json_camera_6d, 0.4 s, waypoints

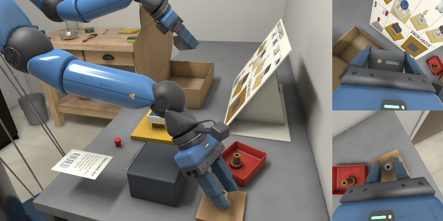R 119 168 517, 52 85 6, -60 42 -69, 38. L 79 -237 852, 70 55 46, 20 47 -86, 87. Base. Camera 447, -6 -87 -48
{"right": {"position": [0.119, 0.168, 0.517], "rotation": [0.608, -0.322, -0.725, -0.597, 0.417, -0.685], "gripper": 0.038}, "left": {"position": [0.079, -0.237, 0.852], "rotation": [0.689, -0.692, -0.215, 0.199, 0.466, -0.862], "gripper": 0.087}, "base": [0.000, 0.000, 0.000]}

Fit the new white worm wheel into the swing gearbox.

{"right": {"position": [0.119, 0.170, 0.518], "rotation": [0.607, -0.323, -0.726, -0.596, 0.418, -0.685], "gripper": 0.000}, "left": {"position": [0.078, -0.237, 0.853], "rotation": [0.689, -0.692, -0.215, 0.199, 0.466, -0.862], "gripper": 0.077}, "base": [0.000, 0.000, 0.000]}
